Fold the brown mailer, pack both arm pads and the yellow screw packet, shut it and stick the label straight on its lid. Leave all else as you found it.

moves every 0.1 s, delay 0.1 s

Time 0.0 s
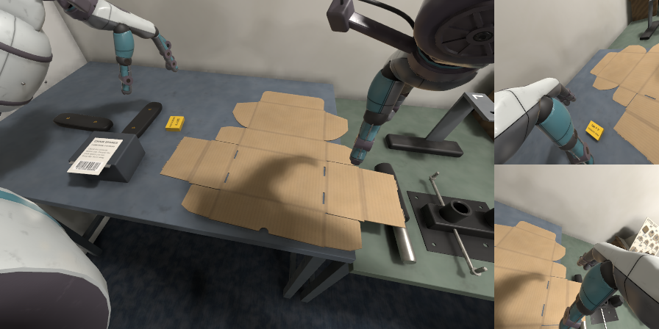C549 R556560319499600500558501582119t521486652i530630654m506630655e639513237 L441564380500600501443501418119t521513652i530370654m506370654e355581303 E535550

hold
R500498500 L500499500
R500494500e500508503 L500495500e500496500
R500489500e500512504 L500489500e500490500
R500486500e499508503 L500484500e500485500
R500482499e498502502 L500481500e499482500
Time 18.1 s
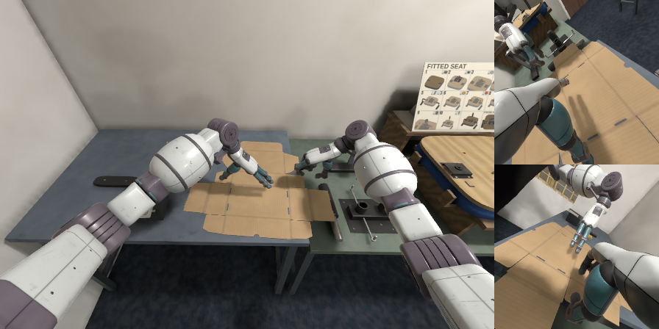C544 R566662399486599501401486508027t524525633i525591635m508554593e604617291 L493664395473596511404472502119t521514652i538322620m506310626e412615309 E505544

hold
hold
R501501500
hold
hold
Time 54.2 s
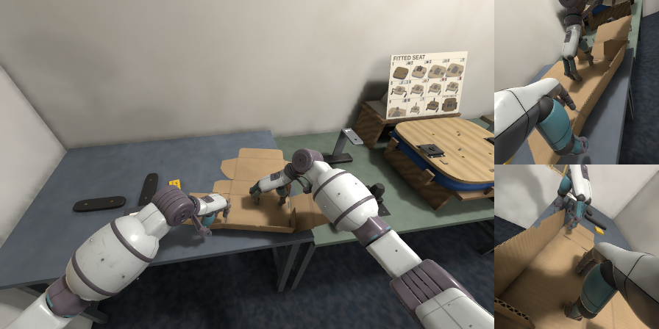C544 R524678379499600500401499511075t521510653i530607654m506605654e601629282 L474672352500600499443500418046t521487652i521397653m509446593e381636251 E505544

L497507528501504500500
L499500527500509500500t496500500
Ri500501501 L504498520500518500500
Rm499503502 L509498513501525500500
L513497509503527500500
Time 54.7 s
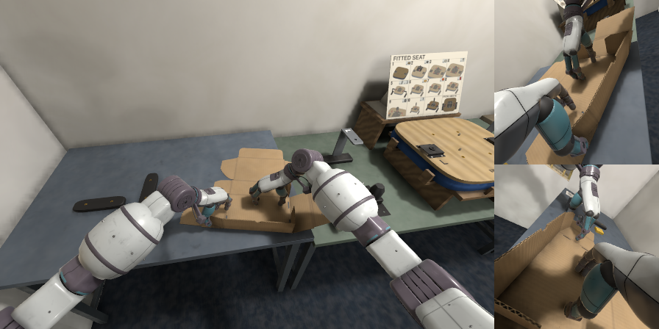C544 R524678379500600501401499511076t522510653i530608654m506605654e601629281 L474675363500600500432500427047t520488652i521397653m509446593e381633261 E505544

Ri500501500 L516495507505527500500t498498500
Ri500501500m499504501 L519495504507527501500
Ri500500499 L522495502508528501500e507495519
Ri500499500 L526497500508528501500
Rm499505501 L529498498505526502500t500498500
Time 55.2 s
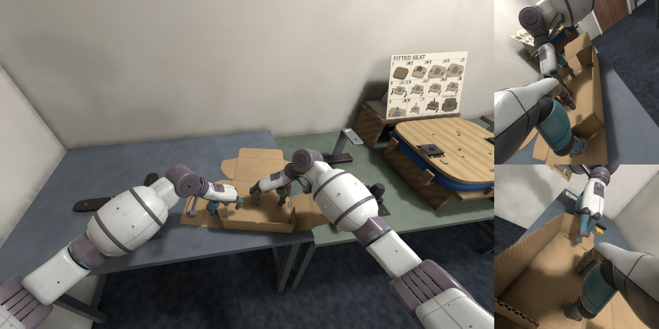C544 R524678379499600501401499511075t521510653i530607655m506605654e601629281 L482673366500599511405503468047t518488652i521397653m509446593e382627273 E505544

Rt500498501 L532500496498524503500
L534502494491519503500t501497500
L535505494484510502500t500497500
Rt500497500m500504501 L533507492480499502500t499497500
Rt500504499i500496500m500500501 L529509488480488502500t498497499
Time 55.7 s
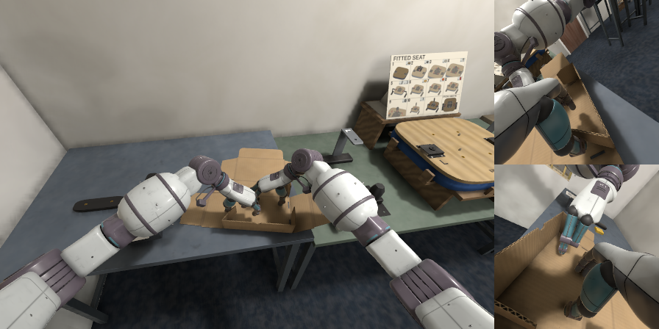C544 R524678379500600501401500511075t521510654i530607655m506605654e601629282 L499673363500600504400500504046t518487652i521397653m509446593e394626288 E505544

Rt500511499i500492500m500497500 L521509488485484503500
Rt501517499i500488500m500495500 L510507493493489502500t499498500
Rt500514500i500489500m500496500
Rt500510500i500493500m500498500
Rt500505500i500495500m500501500
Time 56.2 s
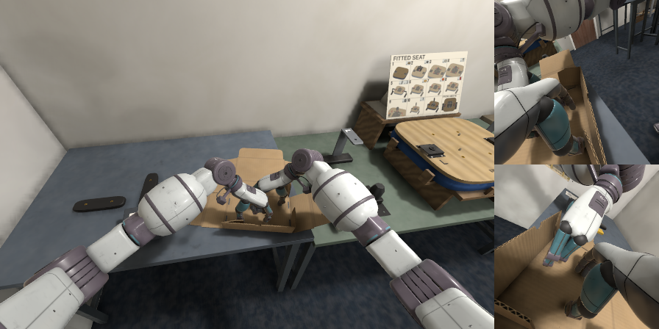C544 R524678379499600500401499511070t521513653i530606655m506602654e601629282 L507676357498599483401496487043t515485651i521397653m509446593e402629290 E505544

Rt500502500i500496500m500502500
Rt500501500i500497500
Rt500499500m500502500
Ri500498500m500502500
hold
Rt500499500 Lt500501500
Rm500502501
Ri500499501 L498498504501501500500
L491491511504503499500
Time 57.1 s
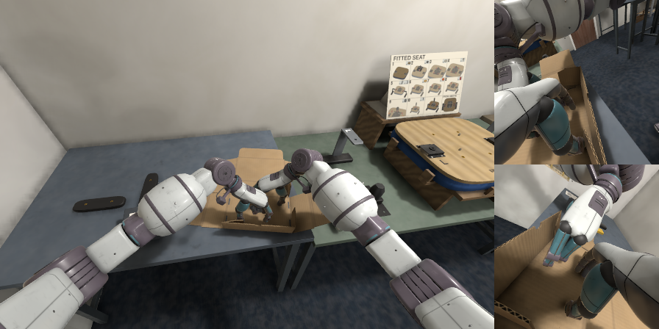C544 R524678379500600500401500511071t522513653i530606654m506603654e601629282 L507676357499599483401496487043t515485652i521397653m509446593e402629289 E505544

Rt500498501 L485484515507505499500
L483479514507505499500
L485475509506503499500t504501500
Rt500498500 L488471503505501499500t505502500
L490468498504501500500t505502500
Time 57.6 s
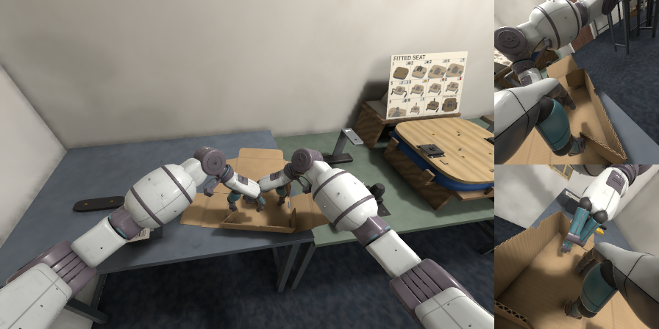C544 R524678379500600500401500511071t522513653i530606655m506604654e601629282 L500665363500600495400499493044t517486652i521397653m509446593e397625291 E505544

L491466497503501500500t503501500
L492471498502500500500
L496485499
L499497501500500500500
hold
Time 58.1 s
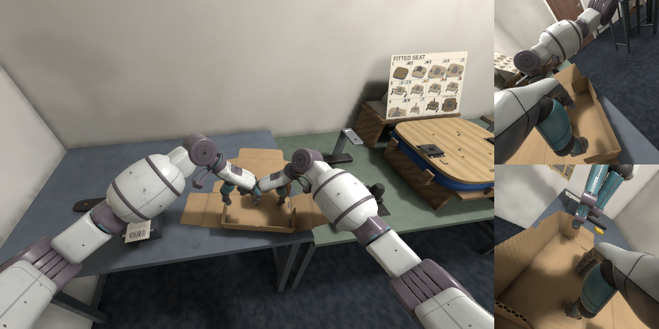C544 R524678379499600500401499511071t522513653i530606655m506604654e601629282 L496651361500600500400500494046t521487652i521397653m509446593e390621291 E505544

hold
hold
hold
L500503502
hold
hold
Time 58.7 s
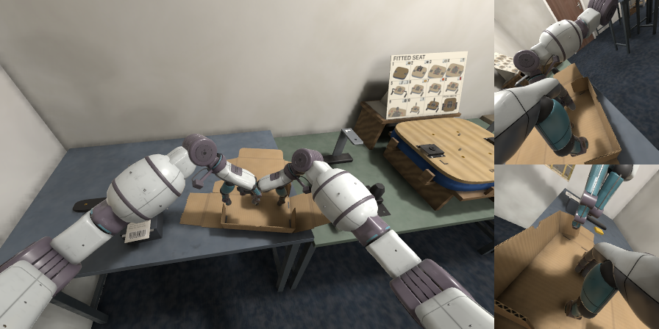C544 R524678379499600500401499511071t522513653i530606655m506604654e601629282 L496651361500600500400500494046t521487652i521397653m509446593e390621291 E505544

L501502502
hold
L499502503i500501498
R503515498504500499500 L487503518500503497500t501497495i501504492
R502515497508500499500 L472504538500507493500t502493487i502507487
R502515497511500498500 L463507549499508492500t503490482i503509485
R502515497512500498500 L464511551499507492500t502495490i502504492
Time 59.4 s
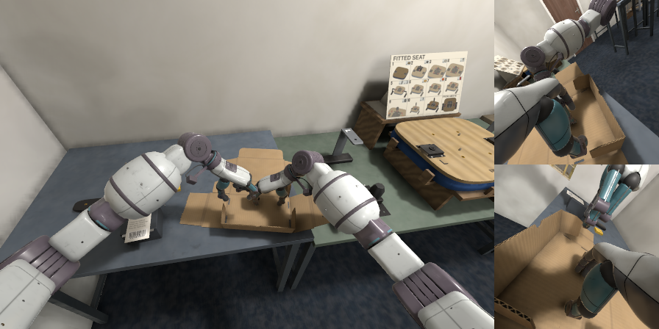C544 R524678379499600506401499511071t522513653i530606655m506605655e602630279 L491652368504600500400504499038t522483646i522403645m509446593e389619292 E505544

R503515497512500498500 L469516549500505494500t501496494i501503496
R503516498512501497500 L472518548500504497500t500496499i500503500m500500499
R503516499512501497500 L476523547500502499500t499501500i500500499m500500499
R503516499511500497500 L478526547t500500499i500499500m499500500
R503516500508500497500 L481530542t500500498i500500499m500500501
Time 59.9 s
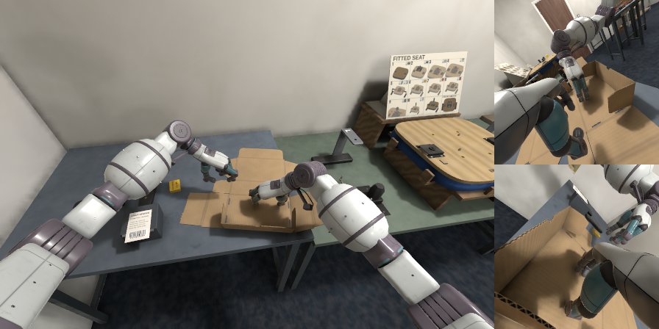C544 R524677378500596527401497511072t522512653i530605654m506605655e607633270 L475659393515599499401515508027t524475635i524409636m509446592e395616301 E505544

L484532537
L490536525
L496538514
L499534505
L501524503
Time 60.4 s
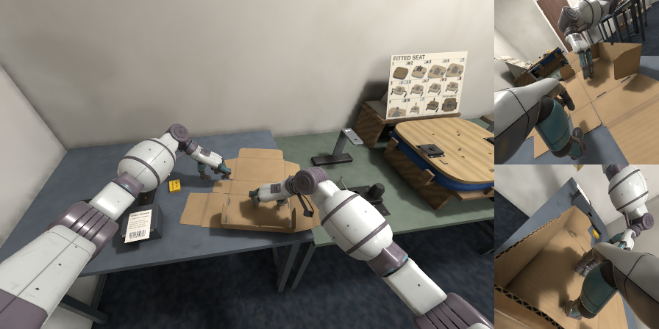C544 R524677377500594534401497510072t522513653i530605654m506605655e609634266 L467676408515599498401515508027t524475633i525409635m509446593e407613310 E505544

L501517502
L502515502
L502511502
L501506502
Lt500500501
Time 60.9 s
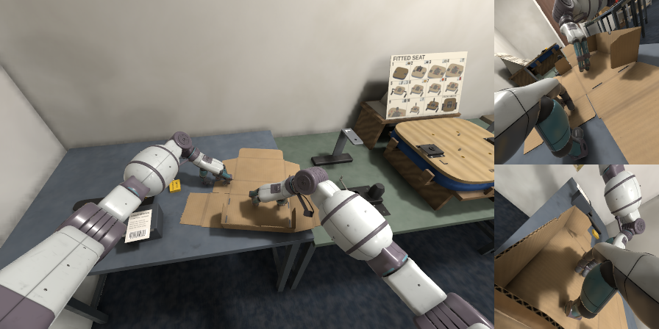C544 R524677378500594534401497510072t522513653i530605654m506605655e609634266 L468683408514599499401514508027t524475632i525409635m509446593e411615310 E505544

hold
hold
L502505500
L505505499
L508505499t500500501
L511504499
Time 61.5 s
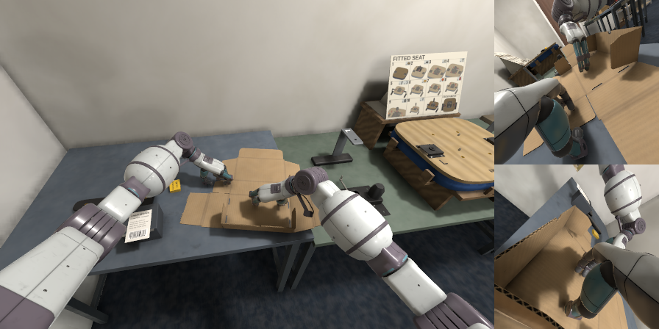C544 R524677378500594534401497510072t521512653i530605654m506605655e609634266 L469683408513599500401513507027t524474633i525409635m509446593e411615310 E505544

L509500500
L506496501t501500501
L505489501
L507483501t501498499e493495501
L511479500t501497498
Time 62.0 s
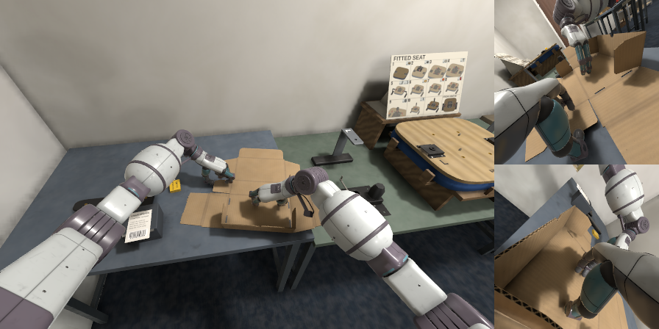C544 R524677377500594534401497510072t522512653i530605654m506605655e609634266 L471679407513599500401513507030t524477636i525409635m509446593e410615309 E505544

L516478500t501496497
L522479499
L528482499t501495497
L533487498
L536493498
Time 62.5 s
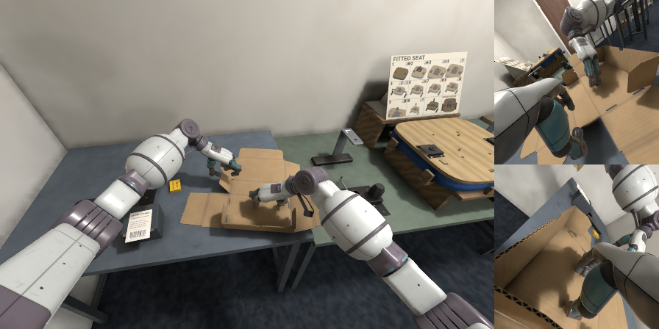C544 R524677378500594534401497510072t521512653i530605654m506605655e609634267 L480667407513599500401513508026t524474632i525409635m509446593e409613311 E505544

L536500498
L536505498t502500502
L535511498t502501502
L535517499t502502502
L530524500t501503502
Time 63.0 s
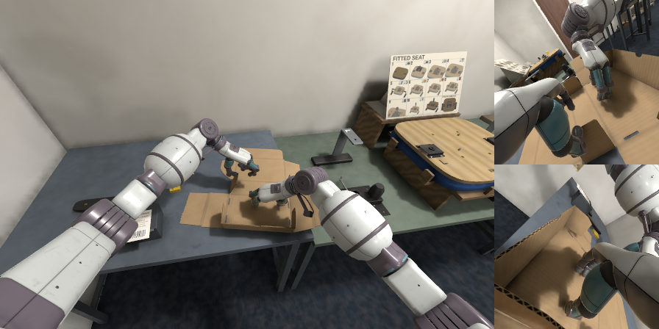C544 R524677378500594534401497510072t521513653i530605654m506605655e609634266 L498667405513599499401513508024t525472632i525409635m509446593e417615313 E505544

L526528500
L519532500t500503501e516505500
L512532501
L506522502t499501500
L502511501
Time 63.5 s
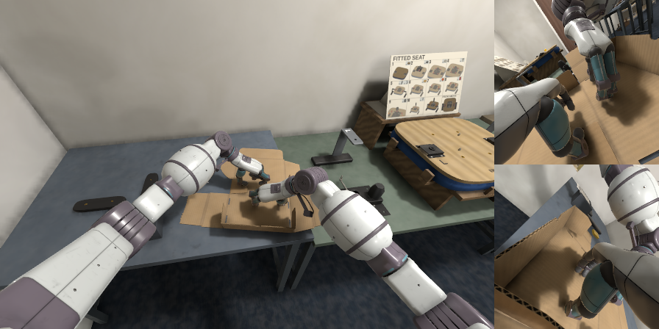C544 R524677378500594534401497510072t522513653i530605654m506605655e609634266 L508680404514599499401514508028t525475633i525409635m509446593e427618313 E505544

L501508501
hold
hold
Lt499500502
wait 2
L496494503t499501502
L490481504
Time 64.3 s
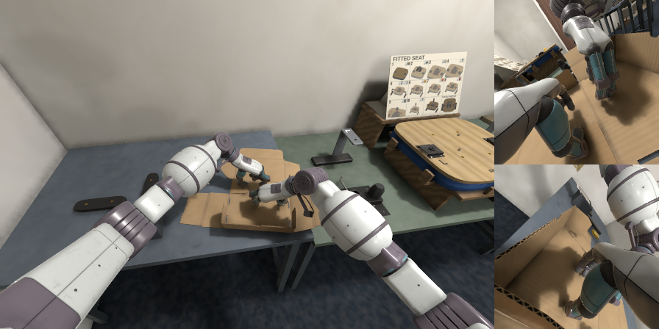C543 R524677378500594535401497510072t521512653i529605654m506605655e609635267 L508680405513599499401513507027t524475633i525409635m509446593e428618313 E505544

L482473506
L476476505
L473485505497501501500t500500499
L473493506494501503500
L475502507490501506500t501499499
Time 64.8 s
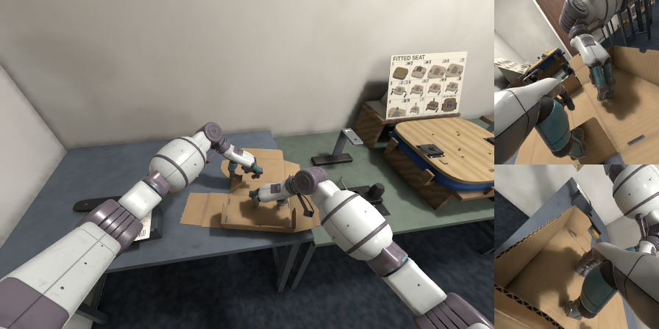C544 R524677378500594535401497510072t522512653i530605654m506605655e609634266 L499669405513599499401513508028t524475634i525409635m509446593e420615313 E505544

L475510507487501508500
L476513507486501509500
L477514507486501509500
L486510505491501507500
hold
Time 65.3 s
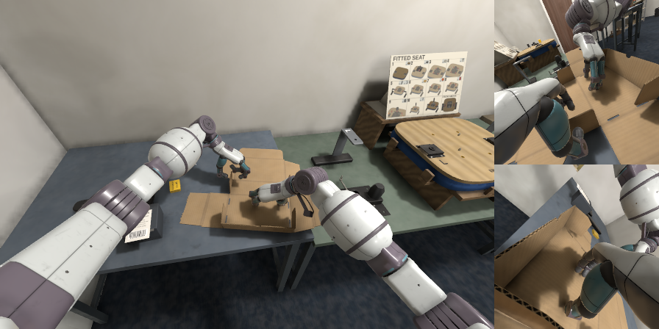C544 R524677378500594534401497510072t522512653i530605654m506605655e609634266 L485672406501597478400503508027t524475633i525409635m509446593e426606322 E505544

L500503502499500501500
hold
hold
hold
hold
L500504502
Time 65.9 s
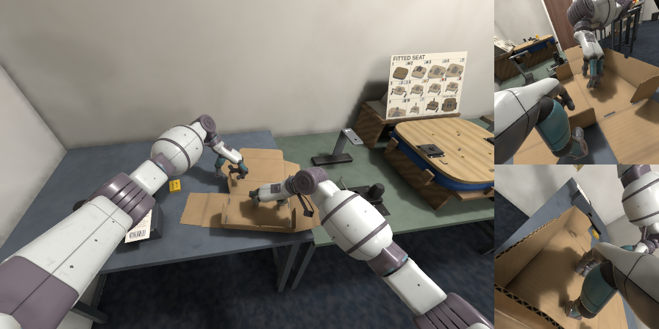C544 R524677378500594534401497510072t522512653i530605654m506605655e609634266 L483672407498597474400500508027t524475633i525409635m509446593e428604323 E505544

L500505502
hold
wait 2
Lt500496500i501503500
Lt500495500i501505500
hold
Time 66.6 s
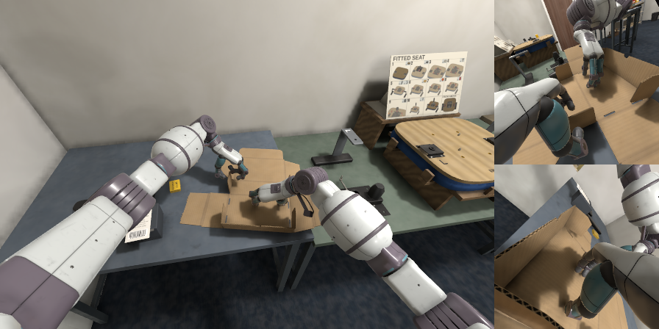C544 R524677378500594534401497510072t522512653i530605654m506605655e609634266 L483673407498597474400500508026t524474633i525410635m509446593e428604323 E505544

Lt500497500i500505500
Li500505500
Lt499498500i500505500
Lt500498500i501505500
Lt500497500i501505500
